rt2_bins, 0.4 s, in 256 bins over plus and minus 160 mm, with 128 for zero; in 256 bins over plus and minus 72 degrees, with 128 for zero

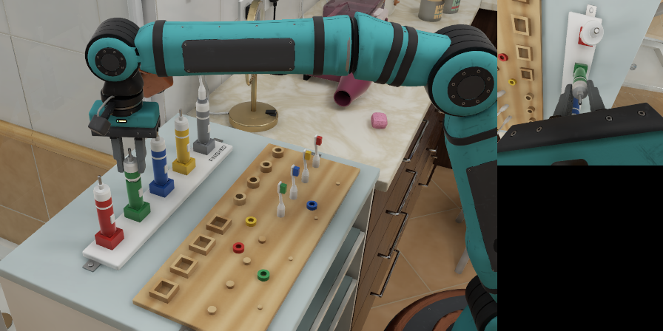R 672 465 120, 0 0 -100, 81 58 0, 26. Camera -32 1012 735, 51 -64 -58, -78 -63 1

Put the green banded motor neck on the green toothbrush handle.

0 129 128 128 128 128 48 255
